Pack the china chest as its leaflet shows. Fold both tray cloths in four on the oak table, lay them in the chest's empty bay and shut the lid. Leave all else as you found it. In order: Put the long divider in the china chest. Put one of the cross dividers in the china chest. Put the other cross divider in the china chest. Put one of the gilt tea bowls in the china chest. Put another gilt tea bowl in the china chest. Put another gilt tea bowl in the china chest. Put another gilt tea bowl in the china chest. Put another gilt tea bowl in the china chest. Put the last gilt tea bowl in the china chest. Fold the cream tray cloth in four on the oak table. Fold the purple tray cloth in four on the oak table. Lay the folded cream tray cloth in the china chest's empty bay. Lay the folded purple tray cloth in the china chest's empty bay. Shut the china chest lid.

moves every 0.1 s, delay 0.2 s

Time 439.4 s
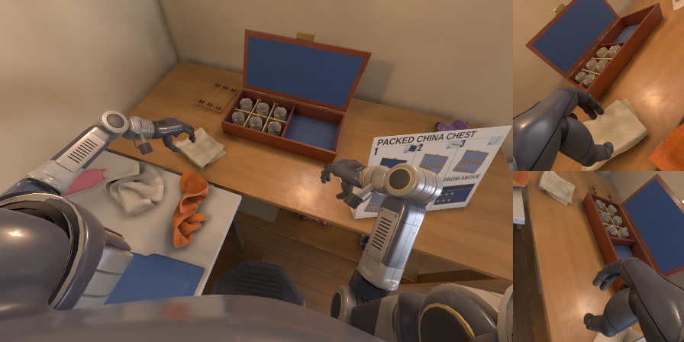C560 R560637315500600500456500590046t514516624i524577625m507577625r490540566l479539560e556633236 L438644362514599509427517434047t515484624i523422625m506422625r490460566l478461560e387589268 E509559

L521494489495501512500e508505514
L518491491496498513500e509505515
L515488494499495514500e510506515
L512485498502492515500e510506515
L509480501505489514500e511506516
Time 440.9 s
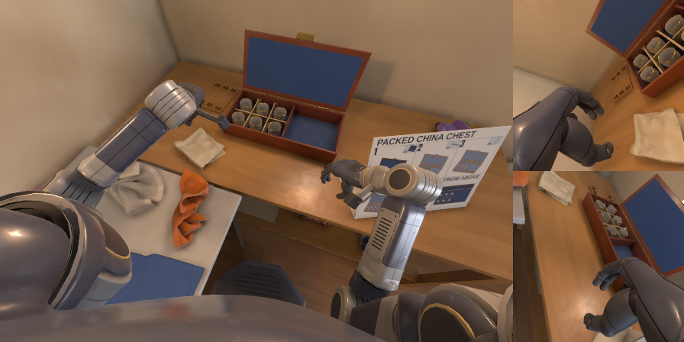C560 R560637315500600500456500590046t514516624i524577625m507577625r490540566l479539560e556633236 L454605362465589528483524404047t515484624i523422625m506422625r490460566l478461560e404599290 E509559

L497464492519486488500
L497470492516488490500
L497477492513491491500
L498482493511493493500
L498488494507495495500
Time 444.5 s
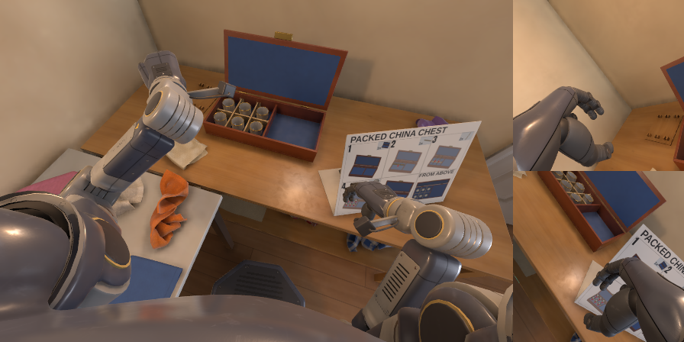C560 R567628295500600500489500599046t514516624i524577625m507577625r490540566l479539560e550631220 L452578358475577559530564429047t515484624i523422625m506422625r490460566l478461560e410602294 E509559

B505451490
B505447489
B506443488
B506441487
B506438487
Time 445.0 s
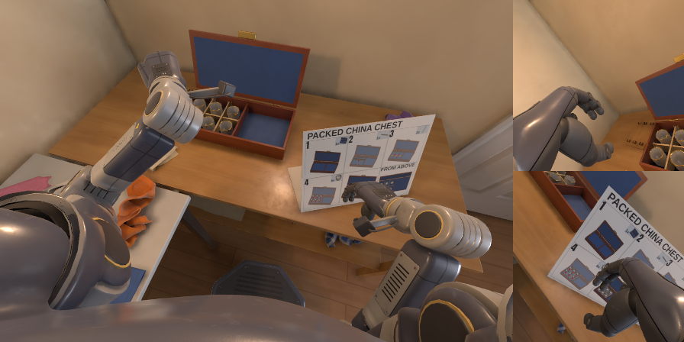C560 R567628295500600500489500599046t514516624i524577625m507577625r490540566l479539560e549631220 L452578358475577559530564429047t515484624i523422625m506422625r490460566l478461560e408602294 E509559

B506436486
B506434486
B506432486
B507430486
B507429485
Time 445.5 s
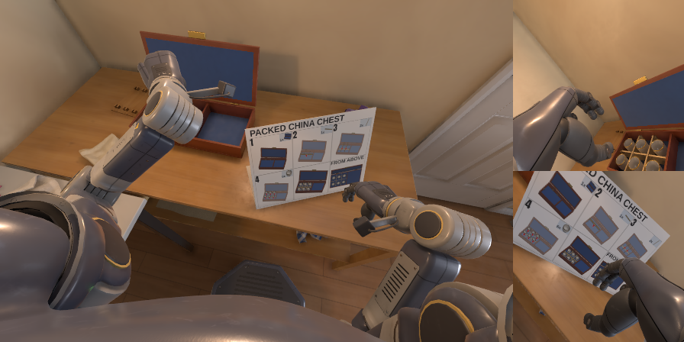C560 R567628295500600500489500599046t514516624i524577625m507577625r490540566l479539560e548631220 L452578358475577559530564429047t515484624i523422625m506422625r490460566l478461560e407602294 E509559

B507428484
B507427485
B507428485
B507428485
B506428485
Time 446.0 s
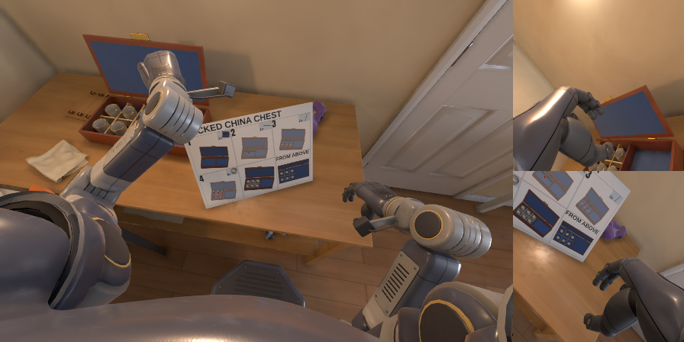C560 R567628295500600500489500599046t514516624i524577625m507577625r490540566l479539560e547631220 L452578358475577559530564429047t515484624i523422625m506422625r490460566l479461560e407602294 E509559

B506429485
B507431485
B507433486
B506434486
B506436487
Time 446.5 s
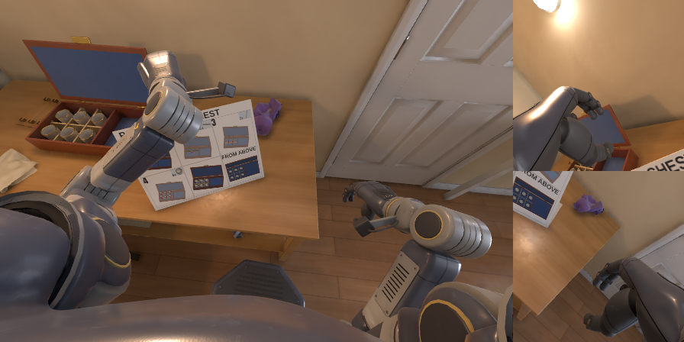C560 R567628295500600500489500599046t514516624i524577625m507577625r490540566l479539560e547631221 L452578358475577559530564429047t515484624i523422625m506422625r490460566l479461560e407602294 E509559

B506439487
B506443488
B505446488
B505448489
B505452490
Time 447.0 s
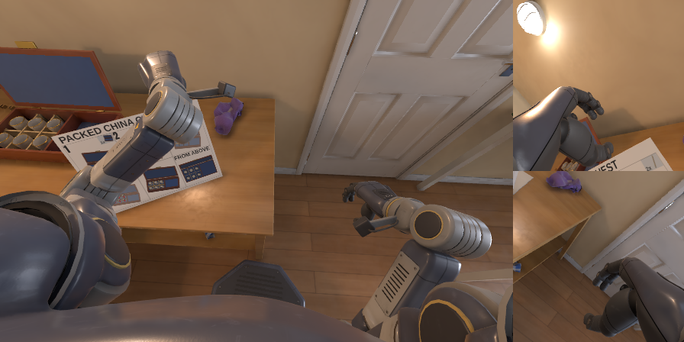C560 R567628295500600500489500599046t514516624i524577625m507577625r490540566l479539560e548631220 L452578358474577559530564429047t515484624i523422625m506422625r490460566l479461560e407602294 E509559

B505456491
B504460492
B503464493
B503469493
B503474494
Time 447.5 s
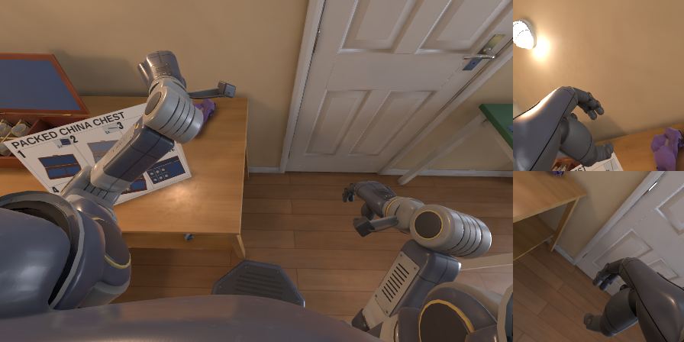C560 R567628295500600500489500599046t514516624i524577625m507577625r490540566l479539560e549631220 L452578358474577559530564429047t515484624i523422625m506422625r490460566l479461560e408602294 E509559

B502479495
B502484497
B501488498
B501493499
hold
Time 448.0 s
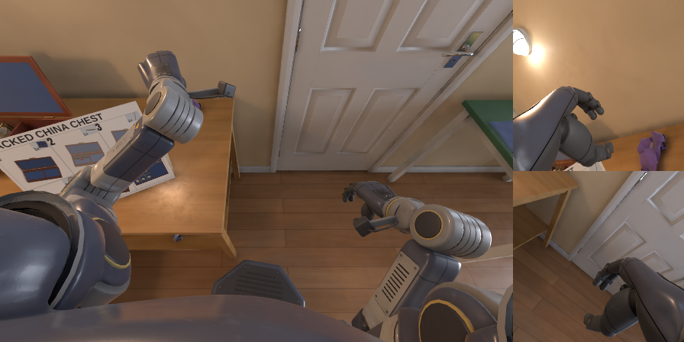C560 R567628295500600500489500599046t514516624i524577625m507577625r490540566l479539560e550631220 L452578358474577559530564429047t515484624i523422625m506422625r490460566l479461560e410602294 E509559

hold
L497505500
L497511501
L497519503499499500500
L495527506499498499500t500499500i500501500m500501500
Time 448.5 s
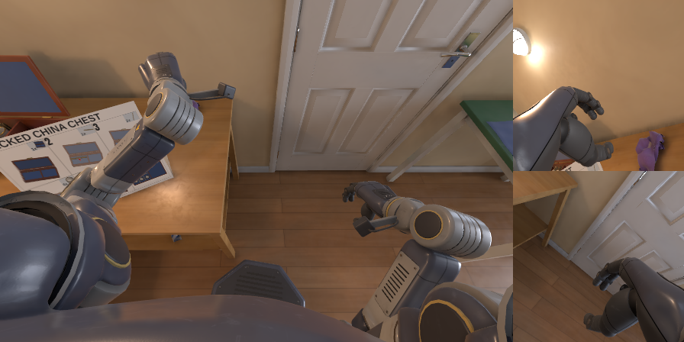C560 R567628295500600500489500599046t514516624i524577625m507577625r490540566l479539560e552631220 L452580358475577559530564429047t515484624i523422625m506422625r490460566l478461560e411603293 E509559

L493535507499498499500e496517473
L491540508e496515470
L491541509499499499500i500501500m500501500e498515471
L491541508498498499500e501513475
L492542508498498499500t500495500i500503500m500503500r500500499l500500499e502511478
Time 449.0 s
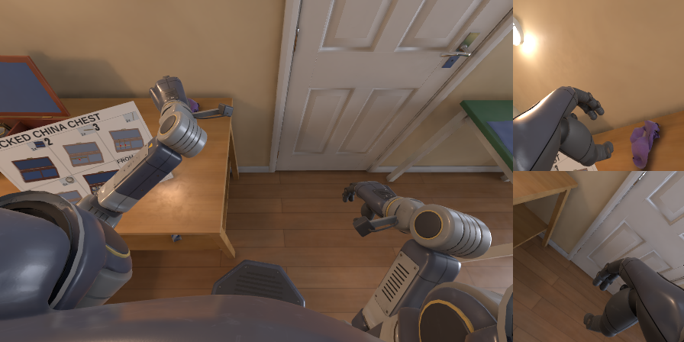C560 R567628295500600500489500599046t514516624i524577625m507577625r490540566l479539560e551631220 L447598362474578556533562429045t515483624i523423625m506423625r490460566l479461560e410611281 E509559

L492542509499498499500t500499500i500501500m500501500r500499500l501500500e502509480
L491541509499498499500t500495500i500503500m500503500r500500499l500500499e502507484
L491539508t500502500i500499500m500499500r500500501l501500500e502506487
L491536508499499500500e502505490
L490533509499499499500t500502500i500499500m500499500l500500501e502503494
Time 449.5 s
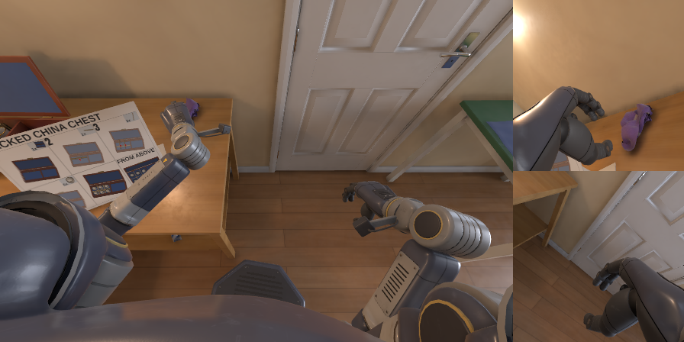C560 R567628295500600500489500599046t514516624i524577625m507577625r490540566l479539560e551631220 L442622368473580553537559428039t515480624i523426625m506426625r490460566l479461559e410617269 E509559

L489530509499499499500e501501496
L488528509e500501498
L488526509e500501499
L488526509500499500500e501500500
L488525509e502500502
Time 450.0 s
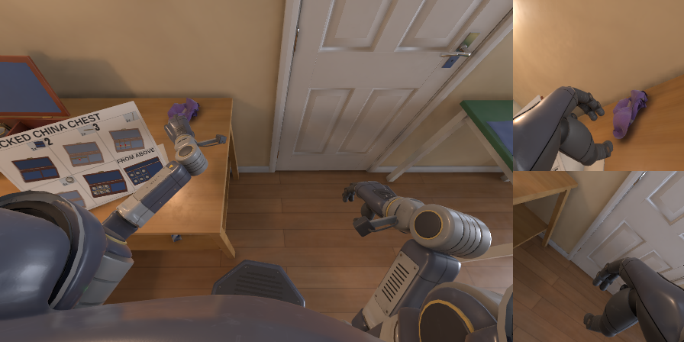C560 R567628295500600500489500599046t514516624i524577625m507577625r490540566l479539560e551631220 L436640373473581551538558428042t515481624i523425626m506425625r490460566l478461560e411618265 E509559

L489525509e501500503
L490522508499500499500
L491518506
L494513504
L496508502
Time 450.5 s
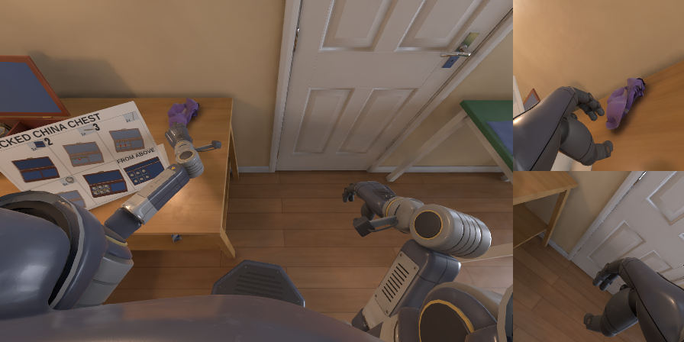C560 R567628295500600500489500599046t514516624i524577625m507577625r490540566l479539560e551631220 L430654378473582550539557428042t515481624i523425626m506425625r490460566l478461560e412619266 E509559

L498503500
L500500499
hold
hold
L498500502500498500500
L494502505500497500500
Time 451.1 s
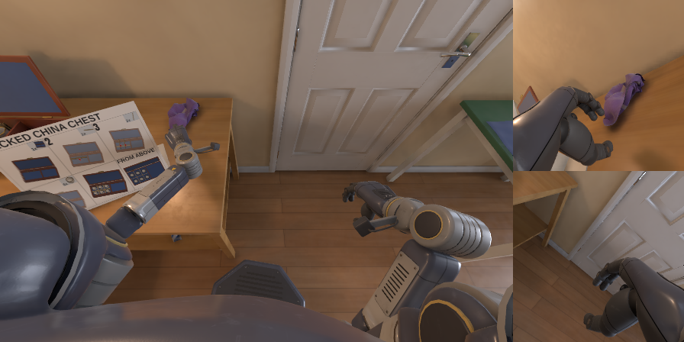C560 R567628295500600500489500599046t514516624i524577625m507577625r490540566l479539560e551631220 L428657379473582550539557428042t515481624i523425625m506425625r490460566l478461560e412619267 E509559

L490504510500496500500
L487505513500495500500
L485506514500494500500
L484507515501494500500
L485507515501494501500
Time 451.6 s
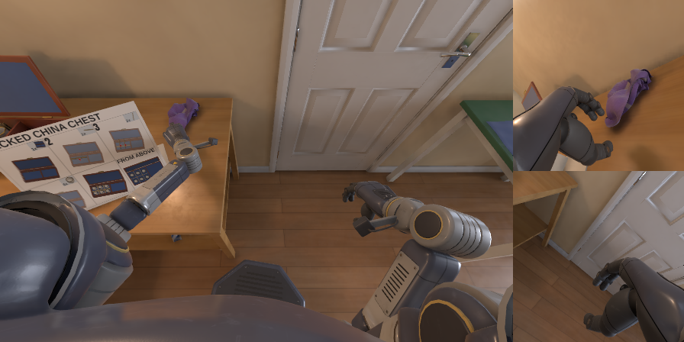C560 R567628295500600500489500599046t514516624i524577625m507577625r490540566l479539560e551631220 L423660384470582548545557431042t515481624i523425626m506425625r490460566l478461560e414618272 E509559

L486506514500495501500
L488507512500496500500
L491507510500497500500
L494507507
L496506505t500499500i500501500m500501500
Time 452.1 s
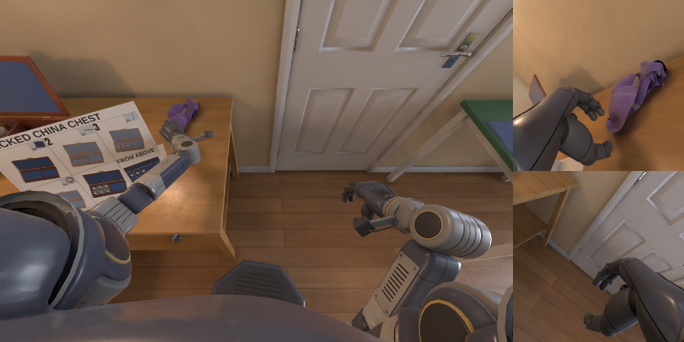C560 R567628295500600500489500599046t514516624i524577625m507577625r490540566l479539560e551631220 L415664392465582545551557436042t515481624i523425625m506425625r490460566l478461560e417616281 E509559

L496505505
L496503506
L497502506
L497501506
L497499507t500495500i500503500m500502500r500500499l500500499
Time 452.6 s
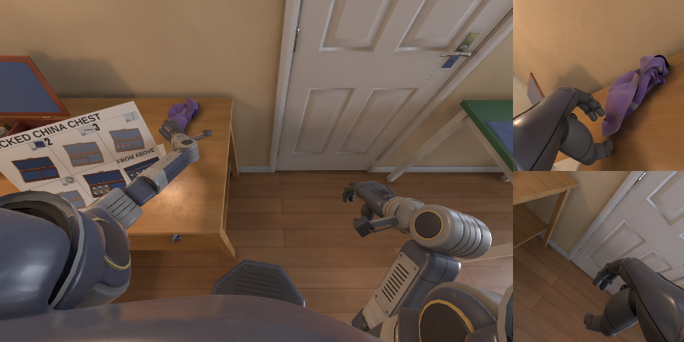C560 R567628295500600500489500599046t514516624i524577625m507577625r490540566l479539560e551631220 L412668396464582545551557436040t515481624i523426625m506426625r490460566l478461560e419614286 E509559

L497499507t500490499i500506499m500505499r500500497l501500497
L497500507t501483496i499509498m500509497
L497500506t500502500i501500500m500501500r500500501l500500501
L497499504i500497501r500500502l500500502
L499499503i501495501
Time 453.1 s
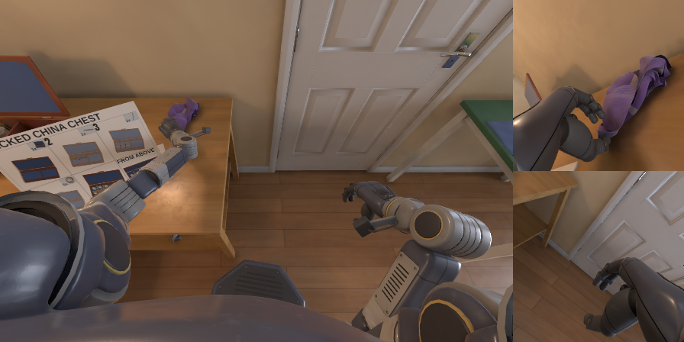C560 R567628295500600500489500599046t514516624i524577625m507577625r490540566l479539560e551631220 L410668401464582545551557436021t516468622i523433624m506432624r490460564l479461557e420612290 E509559

hold
Lm500499500
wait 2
Lt500498500i500503500m500502500e498497502
L501500498t500493499m500503499r500500499l500500499
L501500498t502480495i499510498m500510497r500500497l500500498
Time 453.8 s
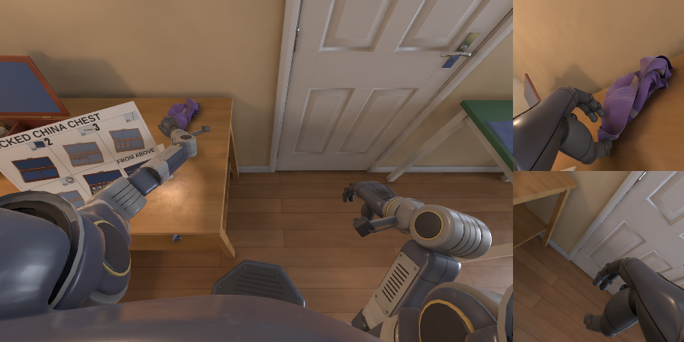C560 R567628295500600500489500599046t514516624i524577625m507577625r490540566l479539560e551631220 L410668402464582545551557436035t515478624i524428625m506428625r490460566l479461560e421611292 E509559

L502500497t502475493i498512497m500512496l501500497
L502500497t500503501i500502500m500501501r500500501l500500501
L502501497t498508504i501500502m500500503
L501501497t498510505m500499503
L502501497i500503501m500503501
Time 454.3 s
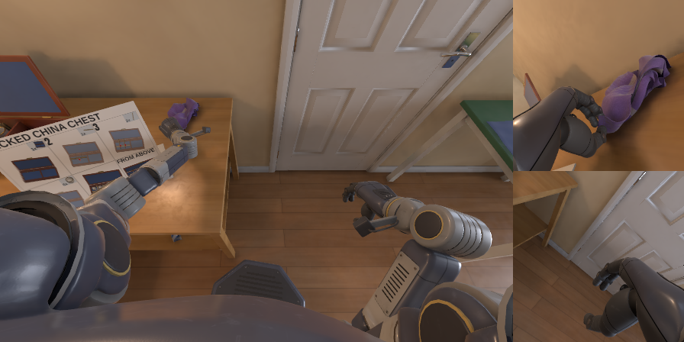C560 R567628295500600500489500599046t514516624i524577625m507577625r490540566l479539560e551631220 L410669401464582545551557436004t517458619i523439623m506439622r490460564l479461557e420611292 E509559

Lt501494499i499504499m500503499
L501500498t502477492i498512496m500511495r500499498l501500498
Lt504466484i497518493m499517492r500500497
Lt503476489i498513496m499512495r500500497l501500497
Lt500506502i501497501m500497502r500500501l500500501
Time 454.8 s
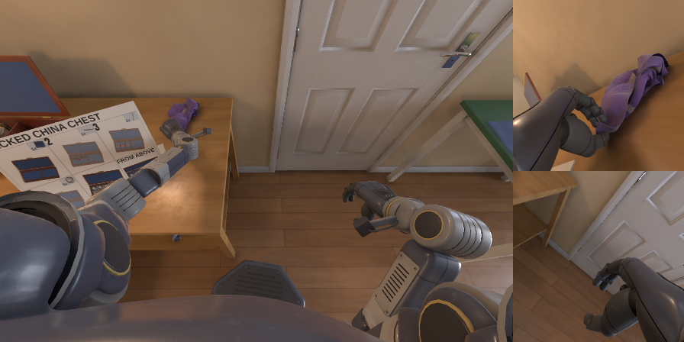C560 R567628295500600500489500599046t514516624i524577625m507577625r490540566l479539560e551631220 L411670400464582545551557436007t516462623i523441624m506440624r490460566l478461559e421611292 E509559

Lt501497500i500503500m500500501r500499500l500500499
Lt501493498i500505498m500503499r500499497l500500498
Lt500495499i500504499m500503499r500500497
L501499498t501490496i499506498m500506498r500500497l501499498
L502500497t502481491i498511496m500510496r500500497l501499498
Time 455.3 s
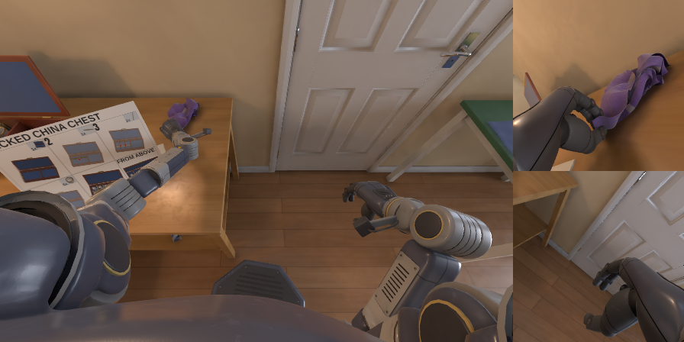C560 R567628295500600500489500599046t514516624i524577625m507577625r490540566l479539560e551631220 L411670400464582545551557436000t516457622i523444624m506444624r490459562l479461556e421611291 E509559

L502501497t503478489i498512495m499511495l500499498
Li498512495r500499497l500500498
Lt503479489i498513495m499509495r500499497l500500498
Ll500499498
hold
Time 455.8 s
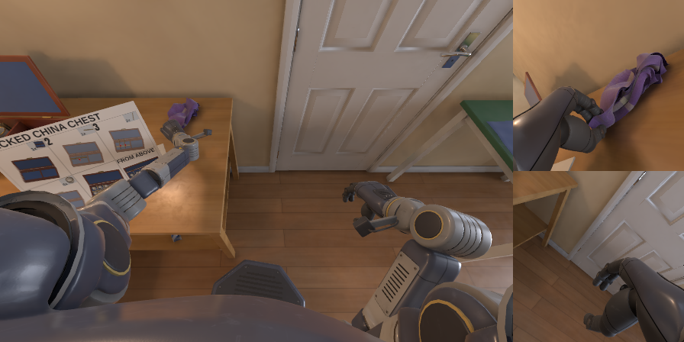C560 R567628295500600500489500599046t514516624i524577625m507577625r490540566l479539560e551631220 L412670400464582545551557436000t516455621i523444624m505448622r490458558l479460553e421612291 E509559

Lt503479490m500508496r499499499
hold
L501498499
L501496499i497515494m500508496r500499499
L501493499t502479489
L502490499i496515494
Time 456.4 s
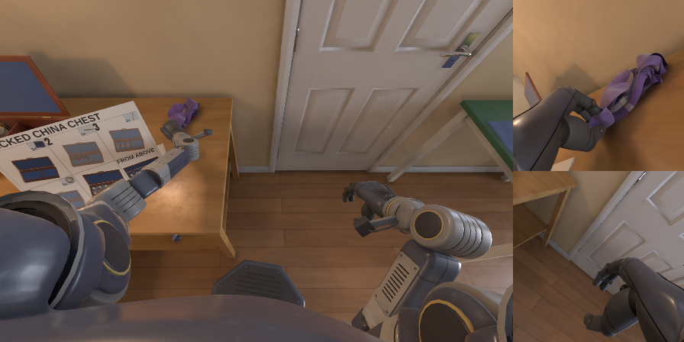C560 R567628295500600500489500599046t514516624i524577625m507577625r490540566l479539560e551631220 L412670400464582545551557436000t516453621i524443625m505449622r490458556l478459551e421612291 E509559

L503488500t502479489m500508496
L503485500
L504482500
L505480500501501500500
L506478500
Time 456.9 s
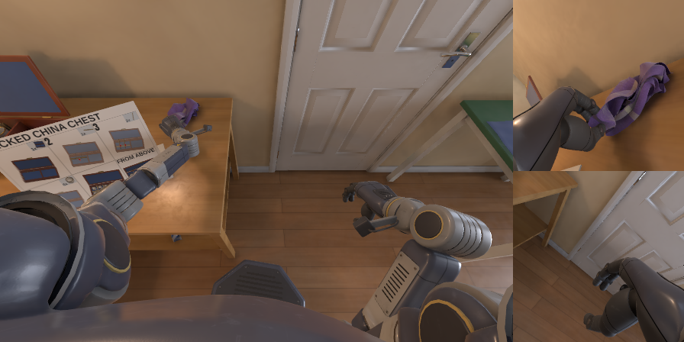C560 R567628295500600500489500599046t514516624i524577625m507577625r490540566l479539560e551631220 L413664400464582545551557436000t516453621i523443625m506450622r490457556l478459551e419612290 E509559

L506476500501501501500
L508475500501502501500e493495500
L508474500e492493501
L508474500500502501500
L507474500501502501500
